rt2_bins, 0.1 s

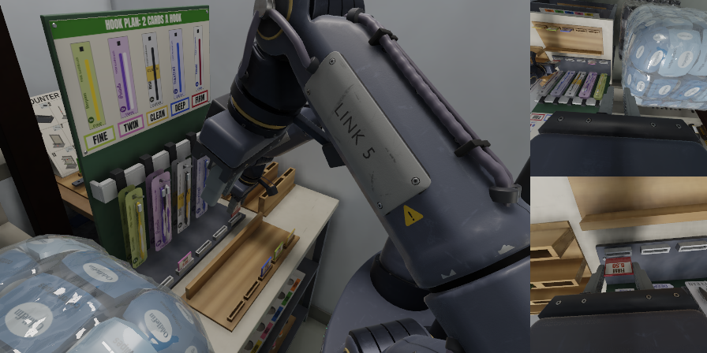R 580 -175 79, 30 0 -95, -1 100 0, 49. L 328 250 485, 40 0 -92, 0 100 0, 17. Base. Camera 124 518 721, 39 -75 -54, -86 -50 8

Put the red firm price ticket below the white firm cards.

0 128 128 128 128 128 128 155 128 128 128 128 128 128 216 128 128 128
